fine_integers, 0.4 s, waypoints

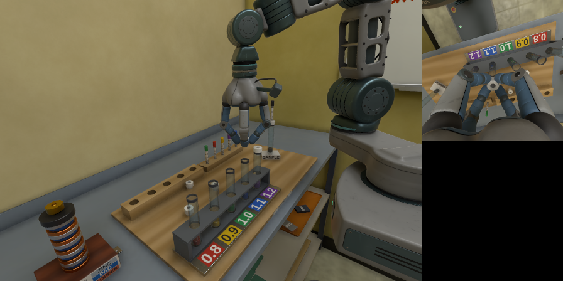R 400 106 218, 0 -1 -100, 88 47 -1, 17, tips 0 -17 156, 18 0 156, 0 19 157, -18 0 157. Base. Camera 131 575 424, 59 -72 -36, -78 -62 -6
40034,10636,21775,-16159,-26935,110,1715,0,-1739,15602,1817,0,15640,0,1876,15683,-1810,0,15687,0,0,0

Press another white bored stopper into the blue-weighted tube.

40033,10506,20774,-16180,-26908,88,245,0,761,14102,-2020,0,12782,0,-2092,12640,2154,0,12668,-8,1,-1
